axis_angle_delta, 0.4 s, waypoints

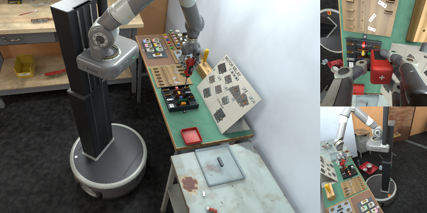R 384 371 220, 3 3 -100, 70 72 4, 35, tips 0 -18 179, 30 24 181, 0 41 183, -30 15 178. Base. Camera 702 -803 1081, -26 65 -72, 89 45 9

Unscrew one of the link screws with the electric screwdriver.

position: -0.5 -0.5 2.5; rotation: -0.77 0.64 -0.01 0.4; gripper: 2.0; thumb: 0.0 2.2 -0.9; index: -0.1 -0.6 -0.1; middle: 0.0 -2.9 -0.6; ring: 0.0 0.0 0.0
base: 0.0 0.0 0.0
